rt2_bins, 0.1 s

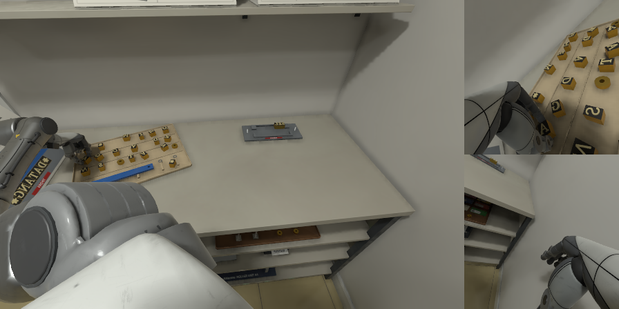R 467 -332 912, 0 0 -100, 91 42 0, 104, tips 9 -10 133, 25 112 135, 6 113 135, -11 113 131. L 17 871 830, 0 0 -100, -76 -65 0, 13, tips 15 -30 134, 17 -72 135, 7 -47 80, -11 -43 71. Base. Head 50 43. Camera 104 65 1374, 47 56 -68, 77 -64 0

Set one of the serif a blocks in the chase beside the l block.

0 128 128 128 128 128 128 0 128 128 128 128 128 128 128 128 128 128 128 128 128 128 128 128 128 128 232 128 128 128 128 129 128 128 128 128 128 128 128 128 128 128 128 128
